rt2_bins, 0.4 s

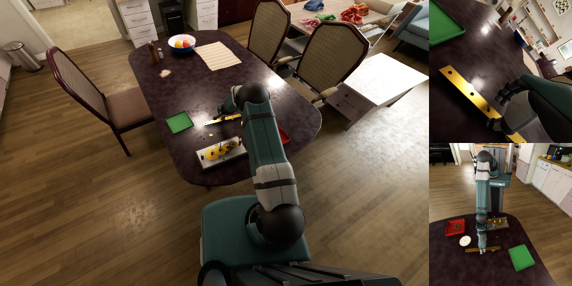R 734 59 42, 5 -11 -99, 98 22 2, 37, tips 15 21 125, 23 73 126, 6 73 125. Base. Camera 9 168 863, 54 -4 -84, -8 -100 0

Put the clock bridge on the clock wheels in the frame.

0 128 128 119 127 128 129 157 128 128 128 128 128 128 128 128 128 128 128 128
